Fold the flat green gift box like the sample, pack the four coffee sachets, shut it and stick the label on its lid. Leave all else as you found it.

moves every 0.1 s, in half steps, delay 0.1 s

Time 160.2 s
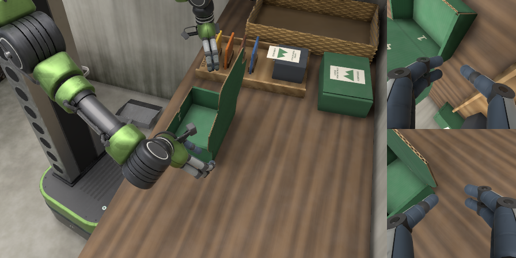C548 R504676388564570532546498411039t500471645i512528647m488528646e416602406 L514680490520578441492561579026t500522645i512479646m488479646e424623540

L512484604502428511500
L510486606502428511500
L510488606502428511500
L508492607502428511500
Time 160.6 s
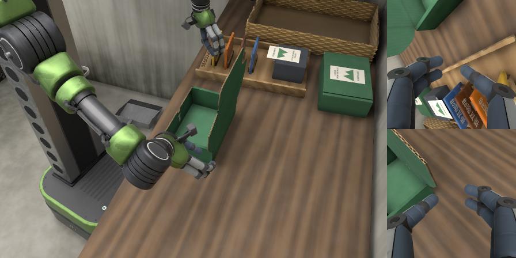C548 R504676388564570532546498411039t500471645i512528647m488528646e416602406 L517678508537581454456559568026t500522645i512479646m488479646e419623540

L505498607502430511500
L503506606502430511500
L505514600500434510500
L507518582500444507500
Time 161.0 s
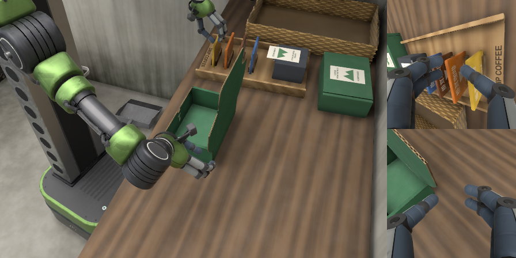C548 R504676388564570532546498411039t500471645i512528647m488528646e416602406 L518677526547584472429554544026t500522645i512479646m488479646e418623539

L504514551501466506500
hold
hold
L499500502500498500500
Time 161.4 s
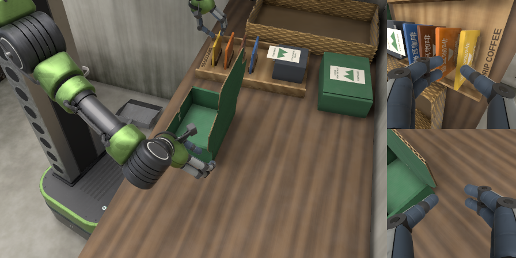C548 R504676388564570532546498411039t500471645i512528647m488528646e416602406 L520680537549586484418551525026t500522645i512479646m488479646e420623538

hold
hold
L499516502t500499500i500501500m500501500
L498532503502500501500t500497500i500502500m500502500
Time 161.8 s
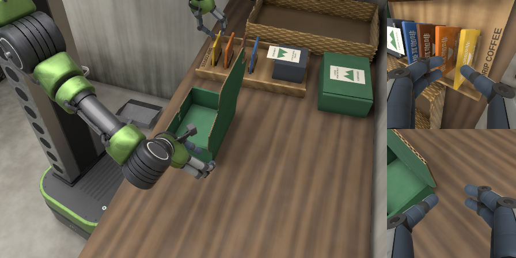C548 R504676388564570532546498411039t500471645i512528647m488528646e416602406 L520680537549586485418551524026t500522645i512479646m488479646e420623538

L499542504502500504500i500503500m500503500
L498540503i500502500
L499534502501500503500t500498500i500502500m500503500
L497528501501500503500t500498500m500501500
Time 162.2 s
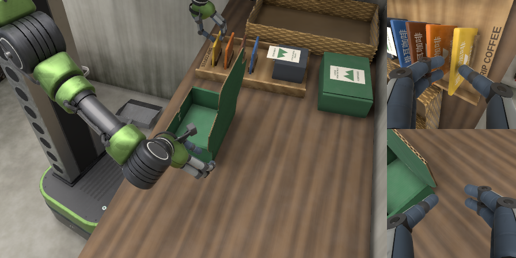C548 R504676388564570532546498411039t500471645i512528647m488528646e416602406 L520686538548587486417550525021t500519645i512481646m488481646e421623538

Lt500494498i500504499m500504499
Lt500499500i500501500m500501500
Lt500496499i500503499m500503499
Lt500498501i500502501m500503501
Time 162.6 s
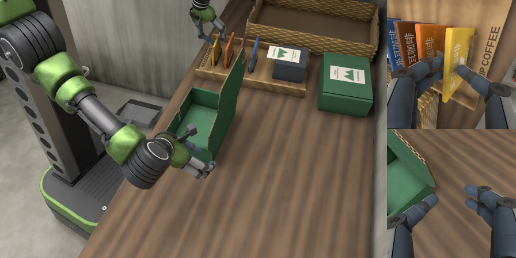C548 R504676388564570532546498411039t500471645i512528647m488528646e416602406 L520690538547587486416549525014t500515645i512484646m488485646e422623538

Lt500497501i500503501m500504501
Lt500497501i500503501
Lt500496500i500505500m500505500
Lt500501500i500506500m500501500
Lt500498499i500502499m500503499
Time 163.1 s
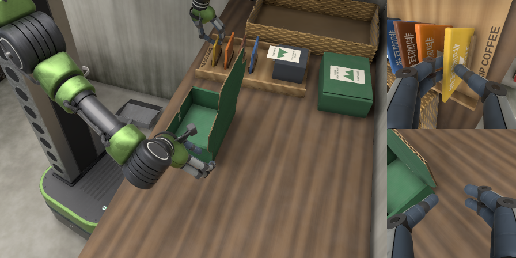C548 R504676388564570532546498411039t500471645i512528647m488528646e416602406 L520690538547587486416549525009t500513646i512487647m488487647e422623538

Lt500494498i500504498m500505498
Lt500490496i500505497m500507497
hold
Li500506497m500507497
Li500506498
